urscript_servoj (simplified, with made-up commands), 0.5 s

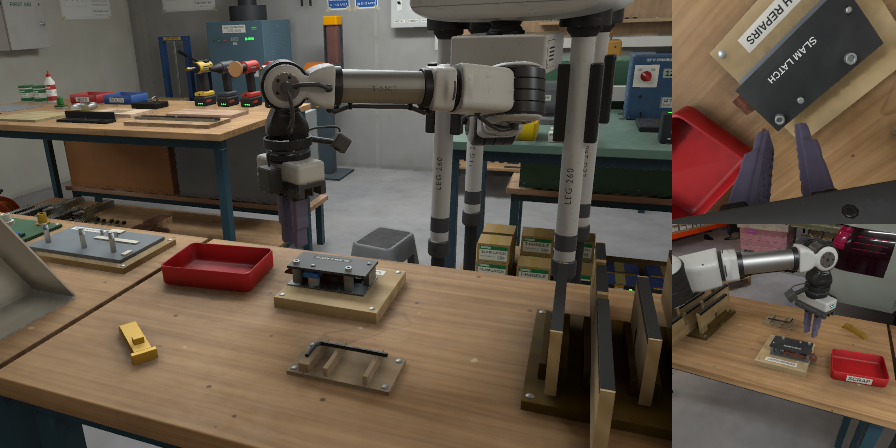R joints -26 106 90 76 75 95 152, 822 -133 98, 0 1 -100, 37 93 1, 20. Torso joints 586. Base. Camera 1494 338 404, -81 -48 -33, -50 87 -4
servoj([-0.4514, 1.8496, 1.5638, 1.3196, 1.3105, 1.6503, 2.6472])
rq_move(209)
set_torso([0.586])
set_base([0.000, 0.000, 0.0000])

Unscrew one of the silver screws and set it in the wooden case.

servoj([-0.4618, 1.8061, 1.5929, 1.3648, 1.3427, 1.6014, 2.6220])
set_base([0.000, 0.000, -0.0001])
